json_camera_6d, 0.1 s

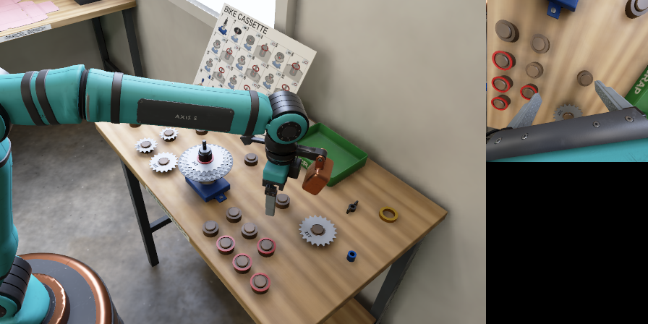R 80 74 951, -1 73 69, 33 -65 69, 102. Base. Camera 789, 0 -73 -69
{"arm": {"position": [0.080, 0.074, 0.951], "rotation": [-0.945, -0.233, 0.232, 0.328, -0.648, 0.687], "gripper": 0.102}, "base": [0.000, 0.000, 0.000]}

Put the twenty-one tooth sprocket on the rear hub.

{"arm": {"position": [0.134, 0.108, 0.939], "rotation": [-0.944, -0.228, 0.237, 0.329, -0.646, 0.689], "gripper": 0.102}, "base": [0.000, 0.000, 0.000]}
